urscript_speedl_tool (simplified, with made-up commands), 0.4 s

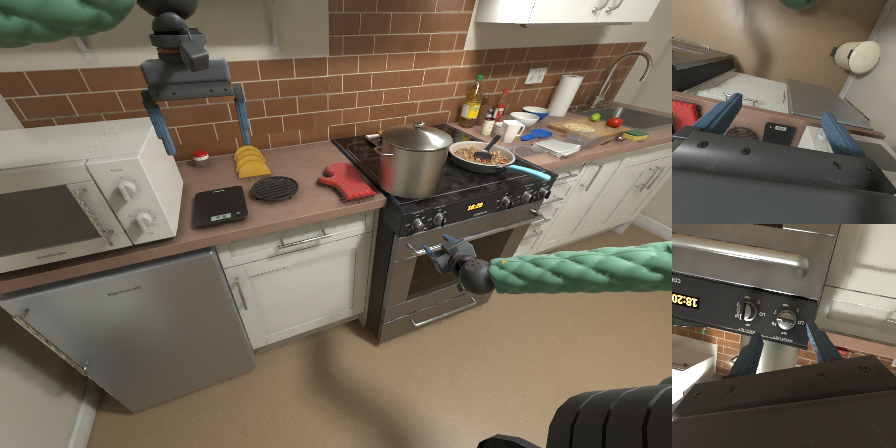R 324 588 657, -17 30 94, -87 41 -28, 62. L -217 172 452, 0 100 0, -93 0 -36, 110. Camera 1453, 0 61 79, 100 0 0

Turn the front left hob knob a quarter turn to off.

right: speedl(in_tool([0.010, -0.001, 0.033, -0.05, -0.43, 0.01]), a=5)
right: rq_move(112)
left: speedl(in_tool([0.001, 0.001, 0.000, 0.00, 0.00, 0.00]), a=5)
left: rq_move(0)
